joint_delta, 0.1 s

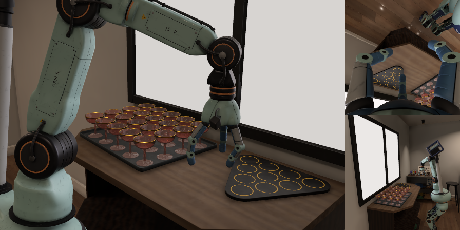R joints 55 5 103 8 68 -148, 247 -337 249, 0 0 -100, 0 100 0, 95, tips 0 -32 147, 58 34 147, -58 34 147. Torso joints 254. Base. Camera -383 -818 581, 67 69 -28, 72 -70 2

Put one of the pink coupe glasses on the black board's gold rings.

R487496507508511525499t500500500i500500500m500500500 B500500500
